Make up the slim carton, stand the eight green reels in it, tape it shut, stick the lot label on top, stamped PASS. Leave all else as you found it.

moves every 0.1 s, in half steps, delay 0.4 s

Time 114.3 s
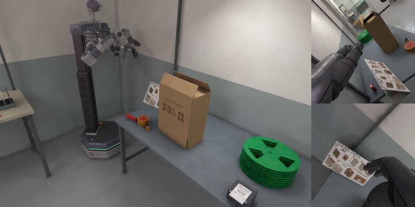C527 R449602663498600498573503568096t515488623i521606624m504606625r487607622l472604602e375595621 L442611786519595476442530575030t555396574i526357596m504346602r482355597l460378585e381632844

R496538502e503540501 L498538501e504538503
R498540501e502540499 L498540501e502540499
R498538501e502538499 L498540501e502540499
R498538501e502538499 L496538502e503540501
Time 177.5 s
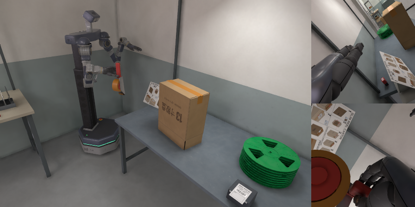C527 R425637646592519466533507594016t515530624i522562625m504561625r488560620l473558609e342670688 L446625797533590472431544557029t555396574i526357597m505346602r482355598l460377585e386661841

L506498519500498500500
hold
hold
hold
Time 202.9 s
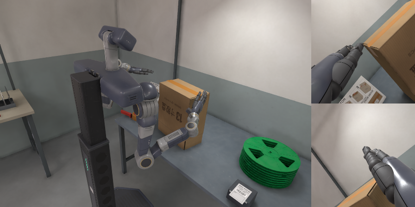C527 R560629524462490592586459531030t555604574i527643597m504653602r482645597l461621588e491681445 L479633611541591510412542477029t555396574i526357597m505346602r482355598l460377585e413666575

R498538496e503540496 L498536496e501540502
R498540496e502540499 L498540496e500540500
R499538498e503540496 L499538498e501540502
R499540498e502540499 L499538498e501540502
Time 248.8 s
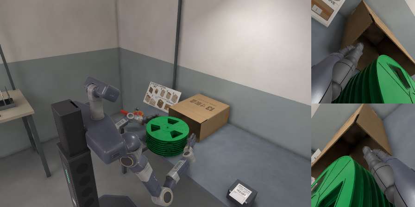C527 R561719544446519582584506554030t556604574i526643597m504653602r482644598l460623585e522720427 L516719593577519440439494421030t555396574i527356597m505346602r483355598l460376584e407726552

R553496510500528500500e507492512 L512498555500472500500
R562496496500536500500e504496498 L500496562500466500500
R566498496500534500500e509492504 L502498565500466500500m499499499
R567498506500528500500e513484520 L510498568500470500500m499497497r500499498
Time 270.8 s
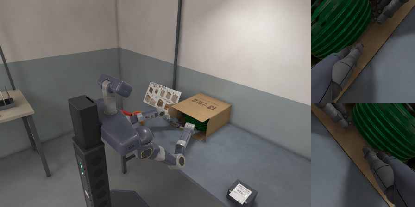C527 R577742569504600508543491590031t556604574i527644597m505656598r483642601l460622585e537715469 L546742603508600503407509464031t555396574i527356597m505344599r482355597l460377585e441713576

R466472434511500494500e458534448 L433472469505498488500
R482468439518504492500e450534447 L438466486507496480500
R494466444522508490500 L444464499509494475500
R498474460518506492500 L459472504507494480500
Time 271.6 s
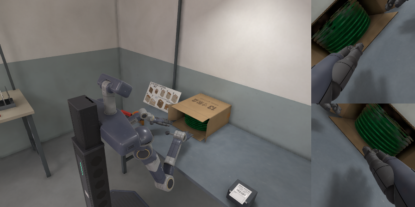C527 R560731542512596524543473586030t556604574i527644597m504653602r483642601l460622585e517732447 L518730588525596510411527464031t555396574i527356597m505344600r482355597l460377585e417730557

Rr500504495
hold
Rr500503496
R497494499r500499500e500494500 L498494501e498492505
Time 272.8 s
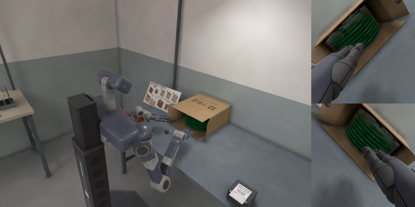C527 R561722540514595527544469585030t556604574i527644597m504653602r483642601l460622585e515727447 L516722589528595512412531464031t555396574i527356597m505344600r482355597l460377585e416725556

R499458498e500460500 L497458499e501458502
R499456498e502460499 L497458499e501458502
R499456498e503458501 L500458500e501458502
R499458498e500458500 L500458500e501458502
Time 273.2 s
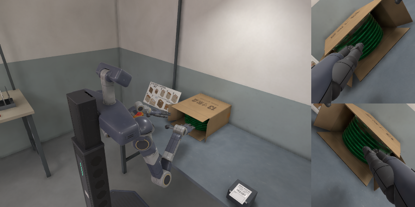C527 R561712540514595527544469585030t556604574i527644597m504653602r483642601l460622585e516717447 L516711589528595512412531464031t555396574i527356597m505344600r482355597l460377585e416715557

R499460498e500458500 L499458498e500458500
R499460498e499460498 L499460498e500460500
R497460499e500460500 L499460498e500460500
R498460501e500460500 L497460499e500460500
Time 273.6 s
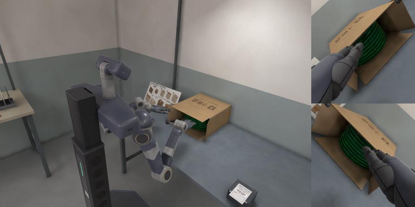C527 R561701540514595527544469585030t556604574i527644597m504653602r483642601l460622585e516706447 L516701589528595512412531464031t555396574i527356597m505344600r482355597l460377585e416704557

R498458501e501458502 L497458499e501460502
R499458498e500460500 L499458498e501460502
R499464498e496462497 L499464498e501462497
R499476498e491466496 L499476498e498468492
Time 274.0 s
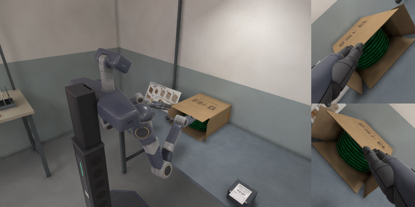C527 R561693540514595527544469585030t556604574i527644597m504653602r483642601l460622585e516699447 L516693589528595512412531464031t555396574i527356597m505344600r482355597l460377585e416697557

R499488498e494482497 L499488498e497482495
hold
hold
hold
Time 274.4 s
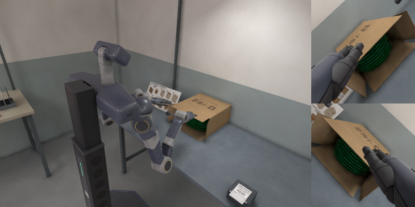C527 R561685540514595527544469585030t556604574i527644597m504653602r483642601l460622585e515690447 L516685589528595512412531464031t555396574i527356597m505344600r482355597l460377585e416688556

hold
hold
Lt506503502i499503503m500501501
Lt521524515i498512512m500509509r501504504
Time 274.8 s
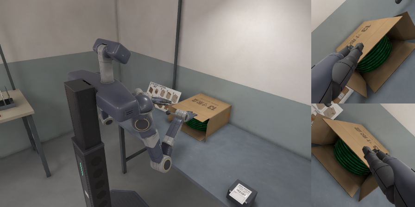C527 R561685540514595527544469585030t556604574i527644597m504653602r483642601l460622585e515688447 L516685589528595512412531464031t555396574i527356597m505344600r482355597l460377585e416686555

Lt519553533i496521518m499525519r502512511l503504505
Lt493580545i496528521m499537521r503521516l506510511
Lt448591536i496527516m499533515r504527517l510515514
Lt447566518i498518509m500521507l508511510
Lt459533503i499509504m500513502r502514507
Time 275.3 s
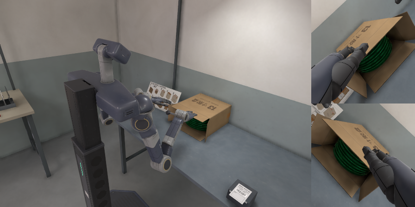C527 R561685540514595527544469585030t556604574i527644597m504653602r483642601l460622585e515688447 L516685589528595512412531464041t574418589i525367608m504355610r483360602l461378586e416686555

Lt483515497r501510504l502505503
Lt491507498
Ll501500500
Rt502499500i499499501r499504495
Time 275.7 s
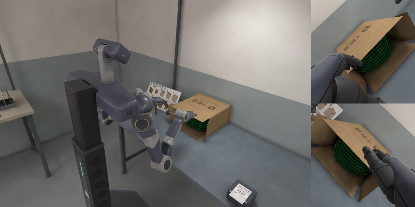C527 R561685540514595527544469585030t556604574i527644597m504653602r483642601l460622585e515688447 L516685589528595512412531464096t524505625i521393624m504390625r487386619l470393600e416686555

Rt517484509i498491509m500495505r499504496l500500501
Rt522456528i496479519m500481515r501493506l502498503
Rt504427543i495470523m500473518r503482515l505494508
Rt462410542m500464517r504471519l509487513
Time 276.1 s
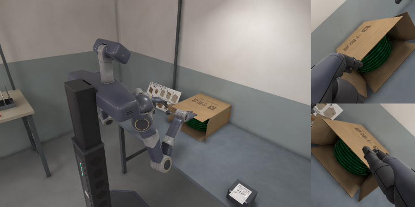C527 R561685540514595527544469585030t556604574i527643597m504653602r483642601l460622585e515688447 L516685589528595512412531464096t515512623i521394624m504394625r488393621l472398604e416686555

Rt441423524i498484509l509485513
Rt456455506i499491504m500483504r502484507l506491508
Rt475479497m500492501r501490503l503496503
Rt490492497i500497501r501493502l501497502
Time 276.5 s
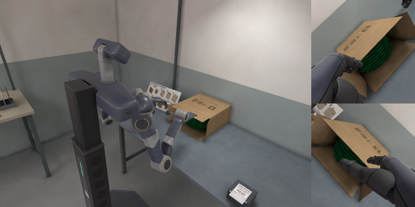C527 R561685540514595527544469585059t574551609i522619618m504631619r484631610l463619590e515688447 L516685589528595512412531464096t515512623i521394624m504394625r488393622l472398603e416686555

Rt494496499l501498502
L499498503502496499500
L499496507502492499500e498496508
L502494512504488498500e495492516
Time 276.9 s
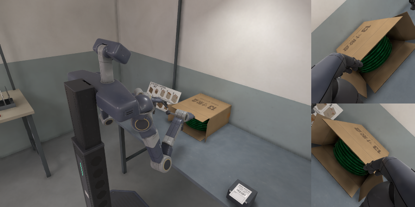C527 R561685540514595527544469585096t519490624i521607624m504608625r487609621l471606601e515688447 L516684589528595512412531464096t515512623i521394624m504394625r488393622l472398603e416686555

L503492519504484495500e493492520
L504490523507482492500e491490521
L503484526510480490500e488486525
L506480527511478487500e486482528
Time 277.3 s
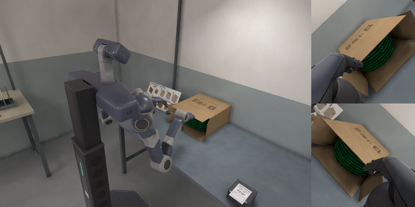C527 R561685540514595527544469585096t515487623i521606624m504607625r487607621l472604602e515688447 L516684591528595515414532460096t515512623i521394624m504394625r488393622l472398603e415685557

L507478526513478482500e485480531
L508476523513480479500e482478533
L510474518514484476500e478476535
L509474511515488473500e475472534
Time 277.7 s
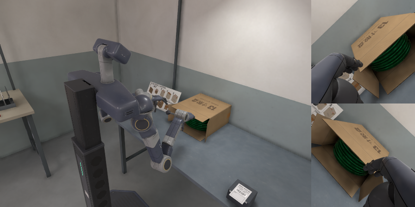C527 R561685540514595527544469585096t515488623i521606624m504607625r487607621l472605602e515688447 L518681597532591525424541450096t515512623i521394624m504394625r488393622l472398603e413683562

L507476505517494472500e473470533
L503478501514498472500e467468532
L494484501511502474500e462466530
L487488501509506475500e457464526
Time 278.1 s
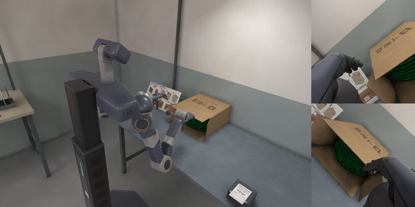C527 R561685540514595527544469585096t515488623i521606624m504607625r487607621l472605602e515688447 L520676602542583538438556446096t515512623i521394624m504394625r488393622l472398603e409679567

L482496496505508477500e455464522
L478504489501512481500e458464519
L478512485499516487500e459464516
L478520480497516490500e463464511
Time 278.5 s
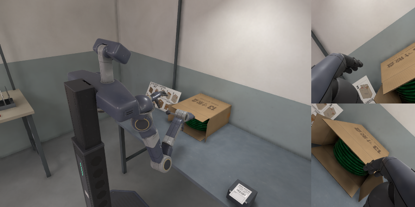C527 R561685540514595527544469585096t515488623i521606624m504607625r487607621l472605602e515688447 L520671603559566546452575453096t515512623i521394624m504394625r488393622l472398603e400670575

L475526480494514494500e465468508
L475528480492514498500e469472506
L477528479493514499500e473476506
L479524482494510501500e479478503
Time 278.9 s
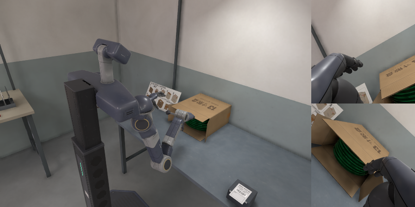C527 R561684540514595527544469585096t515488623i521606624m505607625r487607621l472605602e515688447 L516674600571559539456580458096t515512623i521394624m504394625r488393622l472398603e390662578

L483518486494508501500e485484501
L487512489496506502500e489490501
L494508494e497494504
L498500496498500501500e501496502
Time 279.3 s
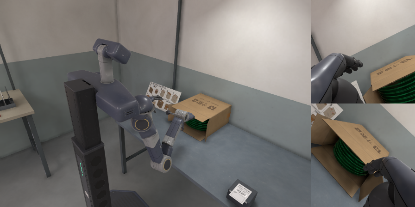C527 R561685540514595527544469585096t515488623i521606624m504607625r487607621l472605602e515688447 L512680596574560530453578459096t515512623i521394624m504394625r488393622l472398603e385658579

L499498498
hold
hold
hold
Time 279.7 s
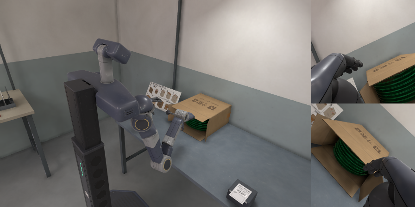C527 R561684540514595527544469585096t515488623i521606624m505607625r487607621l472605602e515688447 L510682594574562526451577458096t515512623i521394624m504394625r488393622l472398603e383655579

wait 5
R502498499502504499500
R506496499502508499500e511498496
R510492501501512497500e521494493
R515488503503516496500e525490491
R518486504505520493500e526488490
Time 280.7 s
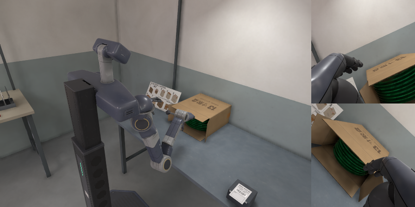C527 R561685540515595527544469584096t515488623i521606624m504607625r487607621l472605602e514688447 L510682594574562526451576458096t515512623i521394624m504394625r488393622l472398603e382655579

R520486503507522492500e529486486
R520480503510522490500e534482483
R518478504514522488500e538478481
R518478504517522486500e539476479
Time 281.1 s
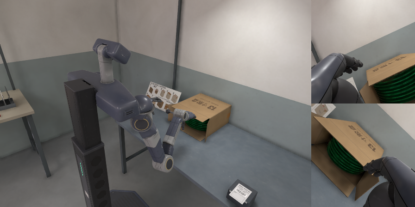C527 R564683541520594527552467579096t515488623i521606624m504607625r487607621l472605602e519686445 L510682594574562526451576458096t515512623i521394624m504394625r488393622l472398603e382656579

R514478504521520484500e539474476
R509478504523516483500e539470472
R502480504525510484500e538466470
R494486501526506486500e535466467
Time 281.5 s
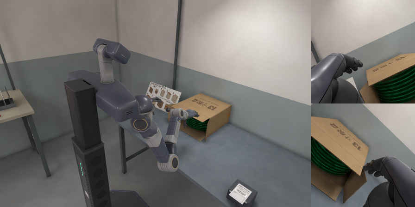C527 R569679542532590530561456566096t515488623i521606624m504607625r487607621l472605602e527682440 L510682594574562526451576458096t515512623i521394624m504394625r488393622l472398603e382656579

R487492501525500488500e535464467 L499500498
R478500498525494491500e532464467
R472508495521490493500e526464465
R468514492519486497500e521464468
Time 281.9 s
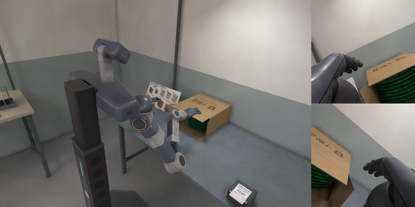C527 R571674544547578541560438550096t515488623i521606624m504607625r487607621l472605602e535675433 L510682594574562526451576458096t515512623i521394624m504394625r488393622l472398603e382656579

R467518491515484499500e519466469
R468522488513484502500e515470473
R469524485509486504500e513474477
R471522484506486506500e510476481
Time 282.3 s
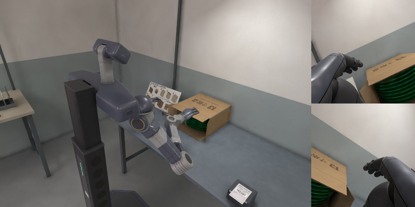C527 R566674544550566556553426541096t515488623i521606624m504607625r487607621l472605602e541667426 L510682594574562526451576458096t515512623i521394624m504394625r488393622l472398603e382656579

R474518487505488504500e507480484
R483514489502492504500e504486491
R490510494501496502500e504492495
R495504496501498502500
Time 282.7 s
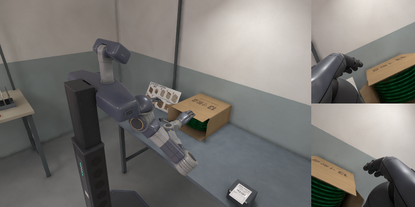C527 R560678542543562566549423540096t515488623i521606624m504607625r487607621l472605602e543662421 L510682594574562526451576458096t515512623i521394624m504394625r488393622l472398603e382656579

hold
R499498498
hold
hold
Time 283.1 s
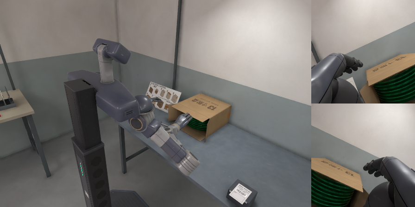C527 R556682540537561570549423542096t515488623i521606624m504607625r487607621l472605602e544659418 L510682594574562526451576458096t515512623i521394624m504394625r488393622l472398603e383656579

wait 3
B503499500
B512496502
B525492504
B538489506
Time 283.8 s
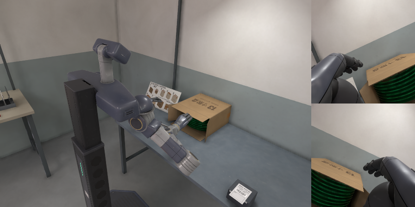C527 R556682540536561570549423542096t515488623i521606624m504607625r487607621l472605602e544659418 L510682594574562526451576458096t515512623i521394624m504394625r488393622l472398603e383656579

B546487507
B548486507
B545487506
B537489505
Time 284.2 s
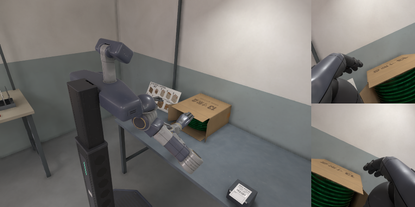C527 R561681544536561570548423542096t515488623i521606624m504607625r487607621l472605602e549659421 L514681597574561526452577458096t515512623i521394624m504394625r488393622l472398603e387656581

B525492504
B511496502
hold
hold
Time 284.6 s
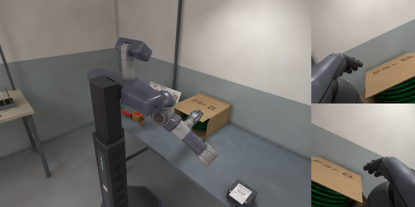C527 R582683558534562571548424543096t515488623i521606624m504607625r487607621l472605602e573659435 L534683610573562528452576456096t515512623i521394624m504394625r488393622l472398603e407656591

hold
hold
hold
hold
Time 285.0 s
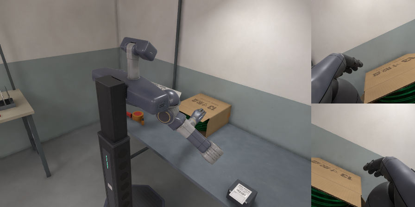C527 R583681559534561571547423543096t515488623i521606624m504607625r487607621l472605602e576659436 L535682611574561528453577456096t515512623i521394624m504394625r488393622l472398603e409655592

hold
hold
hold
hold
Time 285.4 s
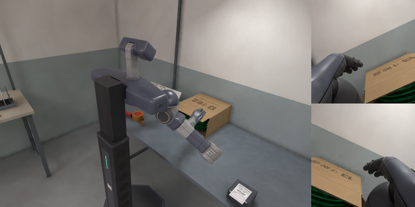C527 R584682559534562571548424544096t515488623i521606624m504607625r487607621l472605602e576659437 L536682611573562528452576456096t515512623i521394624m504394625r488393622l472398603e409656592

hold
hold
hold
hold
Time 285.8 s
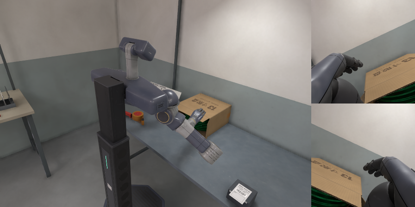C527 R583682559534561571547423543096t515488623i521606624m504607625r487607621l472605602e576659437 L536682611573562528453576456096t515512623i521394624m504394625r488393622l472398603e409656592

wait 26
R497506504503500496500t500507501i500495501m500497500r500497500l500498501 L505506497503500496500t500498501i500502501m500504501r500503500l500503502
R495514512507500492500t500516501i500485501m500489500r500488500l501492504 L512514493507500492500t500490501i500510501m500512500r500511500l500510505
R493526524513500486500t500516501i500485501m499488500r500487500l501492504 L526526490513500486500t500488501i500511501m500513500r500512500l500510505
R490536535519500480500t500513500i500488500m499488500r500488500 L536536487519500480500t500487501i500512500m500512500r500512500l500510504
R491542542522500479500t500513500i500488500m500488500r500488500l500495503 L544544485522502479500i500511499m500512500r500512500l500511502
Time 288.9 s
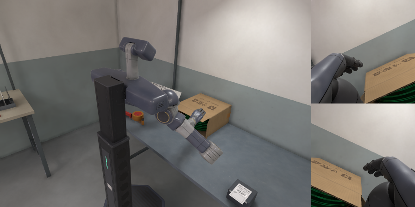C527 R584682559534561571547423543096t515488623i521606624m504607625r487607621l472605602e576659437 L536682611573562528453576456096t515512623i521394624m504394625r488393622l472398603e409656592

R494542542521500479500t500513500i500488500m500488500r500488500l500488503 L546542488521502479500i500512500m500512500r500512500l500513501
R504532541514500483500t500507500i500489500m500488500r500488500l500486503 L546530500515502482500t500497498i500513500m500512500r500512500
R519520540510500490500t500504500i500495500m500489500r500495500l500488501 L542520514509500488500t500492499i500506500m500505500r500506500l500503500
R529510536t500502500i500497500m500495500r500495500l500493499 L538510523t500490500i500505500m500505500r500505500l500501500
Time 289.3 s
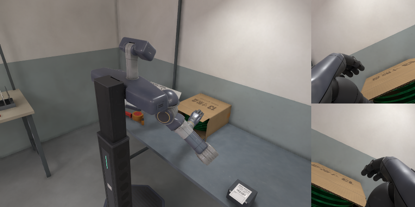C527 R582688566541549577537414534070t515506624i521588625m504593625r488592621l473596606e571669446 L543688609580549534463586465075t515498627i521408625m504408625r488407622l472410609e419667588

R532506533m500496500r500496500l500500499 L536504528t500489500i500503500m500504500r500504500
R531502527t500503500i500497500m500499500l500499500 L530502529t500495500i500505500
R526502522t500502500i500497500m500497500r500497500l500498500 L524502523i500503500m500503500r500503500l500502500
R519500514t500504500i500495500m500495500r500495500l500496500 L518500515t500496500i500505500m500505500r500505500l500504500
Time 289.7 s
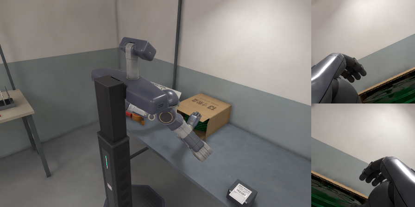C527 R585694576545536582528407525047t515515624i521577625m504578625r488580621l473580610e570672457 L553695611585536538472593474056t515492624i521421625m504420625r488420622l472421610e432671590

R512498509t500504500i500495500m500495500r500495500l500496500 L510500510i500504500m500505500r500505500
Rt500504500i500495500m500495500r500495500l500496500 Lt500495500i500505500m500505500r500505500l500504500
R500500500t499504500i500495500m500495500r500495500l500496500 L500498500t500495500i500504500m500505500r500505500l500504500
Rt499504500i500495500m500495500r500495500l500496500 Lt500495500i500504500m500505500r500505500l500504500
